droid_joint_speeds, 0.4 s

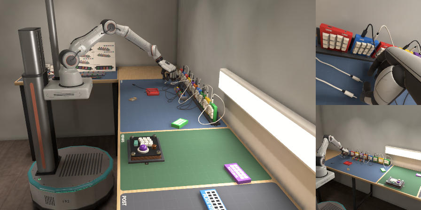R joints -24 50 74 146 -38 -85, 804 265 32, 5 13 -99, 91 -42 -1, 8, tips 24 46 155, 25 88 157, 9 62 105, -14 57 94, -30 56 85. Torso joints 498. Base. Camera 419 -1955 659, 12 93 -35, 99 -12 1

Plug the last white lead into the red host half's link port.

[-0.06, 0.20, -0.21, 0.00, -0.05, 0.07, 0.94, 0.000, 0.000, 0.000, 0.000, 0.000, 0.000, 0.000, 0.000, 0.000, 0.000, 0.000, 0.000, 0.000, 0.000, 0.000, 0.000, 0.000, 0.000, 0.000]
